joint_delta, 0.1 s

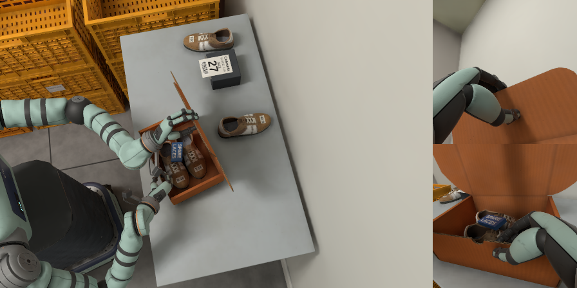R joints 32 33 -8 122 70 -82 85, 529 -118 89, 7 76 -65, 100 -9 0, 4, tips 13 31 104, 18 49 105, 3 47 105. L joints 86 8 -46 74 -26 -82 123, 685 -95 342, 97 -17 -16, -21 -33 -92, 27, tips 13 -22 105, 18 -62 106, 3 -60 106. Torso joints 163. Base. Camera 586 -448 1266, 13 28 -95, 90 -44 0

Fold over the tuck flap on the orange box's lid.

R501500500499500500500496t500504500i500495500m500498500 L478521451500391517587485t500496500i500501500m500502499 B500500500
